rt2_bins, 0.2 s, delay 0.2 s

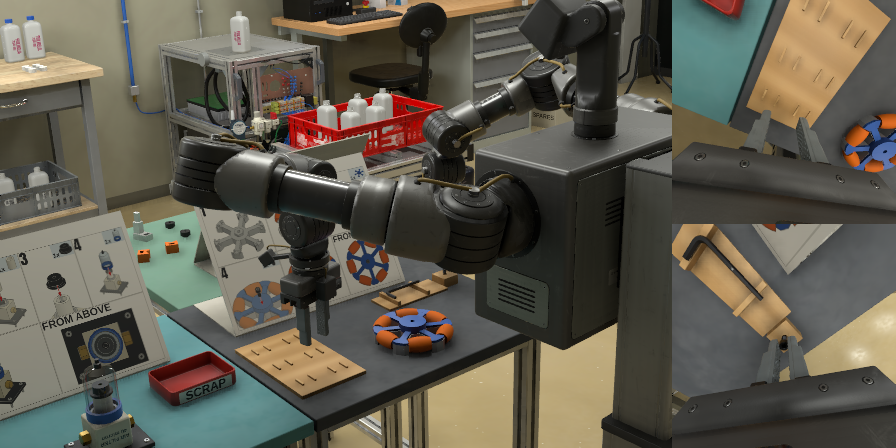R 563 -196 895, 1 0 -100, 85 -53 1, 12. L 430 265 931, 0 0 -100, 20 -98 0, 37. Base. Camera -805 1187 1697, 73 -58 -34, -64 -77 -5

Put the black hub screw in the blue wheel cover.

0 113 153 131 128 127 115 235 128 128 128 128 128 128 170 128 128 128
